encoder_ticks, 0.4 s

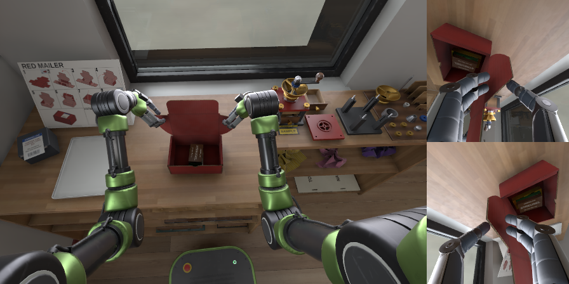R joints -5 12 116 -3 -80 -135, 604 -123 190, 24 43 -87, -87 50 1, 26, tips 0 -22 145, 12 21 146, -12 21 147. L joints 2 18 107 14 -76 -155, 638 150 194, 16 -46 -87, 97 24 5, 29, tips 0 23 145, 12 -22 147, -12 -23 147. Torso joints 627. Base. Camera 103 -7 819, 54 -6 -84, -10 -99 0
1988,2180,3364,2008,1143,517,26,0,-22,145,12,21,146,-12,21,147,2071,2247,3268,2204,1184,281,29,0,23,145,12,-22,147,-12,-23,147,627,0,0,2048

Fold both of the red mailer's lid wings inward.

1989,2180,3365,2009,1143,516,26,0,-22,146,12,20,147,-12,21,147,2068,2242,3265,2201,1194,282,29,0,24,145,12,-23,147,-12,-22,146,627,0,0,2048
